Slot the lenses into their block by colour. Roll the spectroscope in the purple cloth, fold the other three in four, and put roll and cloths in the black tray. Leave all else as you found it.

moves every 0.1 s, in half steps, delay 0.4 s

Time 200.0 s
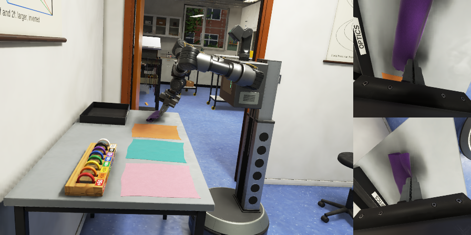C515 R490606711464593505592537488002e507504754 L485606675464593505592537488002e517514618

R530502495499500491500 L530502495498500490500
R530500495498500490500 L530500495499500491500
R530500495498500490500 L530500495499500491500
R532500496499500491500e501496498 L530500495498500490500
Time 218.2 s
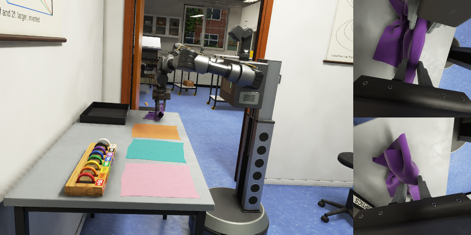C515 R484602709509597478600491504026e505510776 L485602688507597523600492504025e516517623

R528516501499500493500 L527518503501500494500
R528516501499500493500 L527516503501500494500
R528516501501500494500 L527516503500500496500
R525516502 L525516502
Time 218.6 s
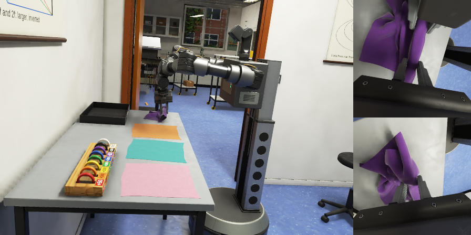C515 R489606709515596478599485505026e504514776 L490606688513596523599486504025e515521623

R522514500 L522514500
R517512501499500502500 L517512501
R511508500 L511508500501500503500
R506504501499500502500
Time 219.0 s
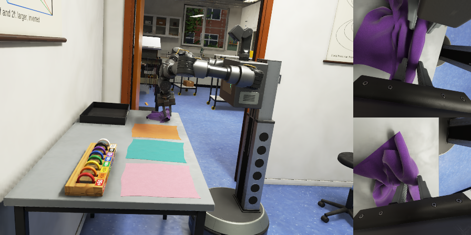C515 R495610709519596478598481504026e503517777 L496610688517596523598482504025e515525621

hold
L500500500
hold
hold
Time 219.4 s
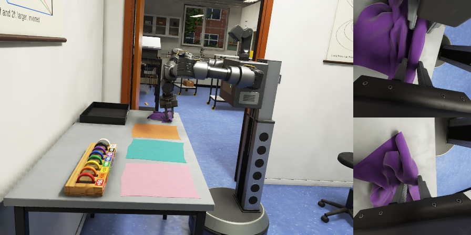C515 R498612709518596478598482504026e503519778 L499612688516596524598483504025e515527619

R504500500 L502500501 B501500500
R508500501 L506500501 B503500500
R513500501 L511500500 B505500500
R514500502 L514500502 B507500500
R519500502 L519500502 B509500500
R523500501 L523500503 B512500500
